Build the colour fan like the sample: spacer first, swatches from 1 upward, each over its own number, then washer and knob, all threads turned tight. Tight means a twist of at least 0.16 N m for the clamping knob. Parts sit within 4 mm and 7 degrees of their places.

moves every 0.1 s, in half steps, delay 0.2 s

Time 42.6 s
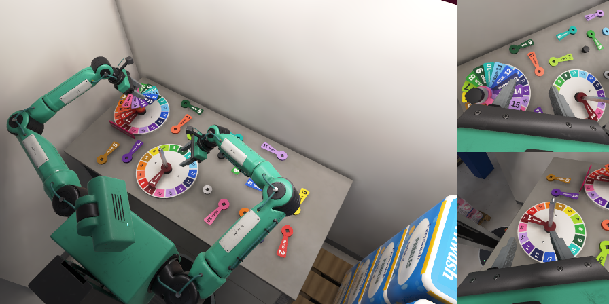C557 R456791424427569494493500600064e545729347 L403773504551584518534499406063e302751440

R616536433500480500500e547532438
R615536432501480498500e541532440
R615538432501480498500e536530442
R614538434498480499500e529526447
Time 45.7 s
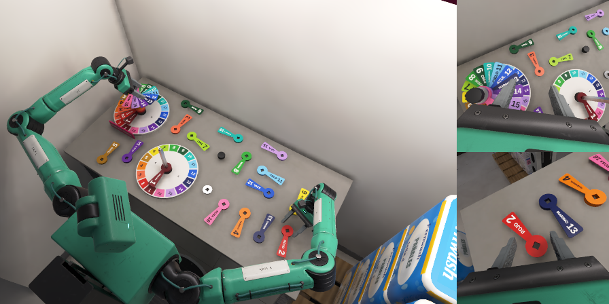C557 R561833364441570459443500582064e567754306 L403772504551584518534499406063e302751440

R495536502
R497534501
R499528497
R499518497500500500496
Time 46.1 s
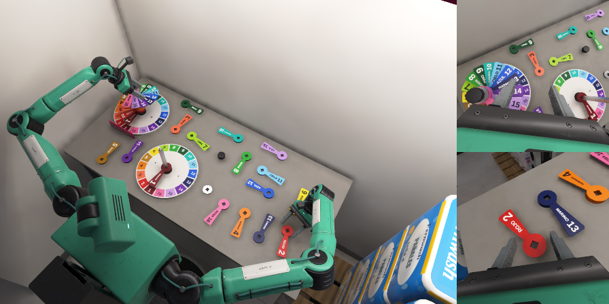C557 R561838365441569459443500582064e567758308 L403772504551584518534499406063e302751440

R499510497
R499502497500500500482
hold
hold
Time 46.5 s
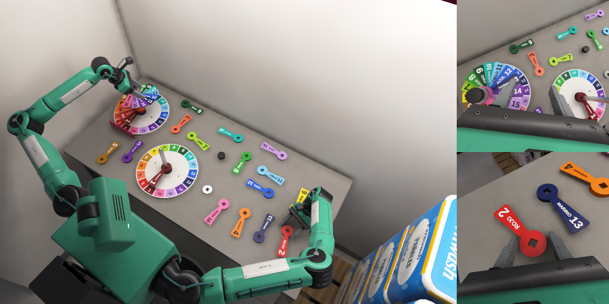C557 R561842365441569459443500582051e567759309 L403772504551584518534500406063e302751440

hold
R498496499
R494484504
R483470507
R456452521500502500500e498474504
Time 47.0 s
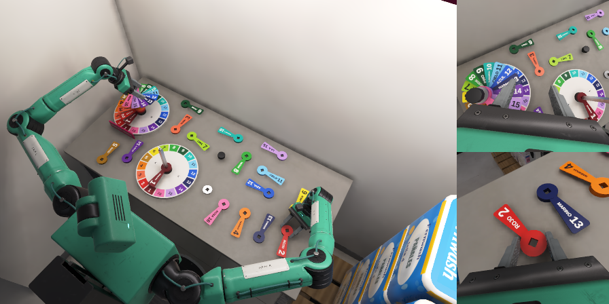C557 R560842365441569459443500582048e567759309 L403772504551584518534499406063e302751440

R427442537500504500500e496470512
R405436551500506500500e494466521
R393438558500510500500e493474528
R389440561499514502500e491474531
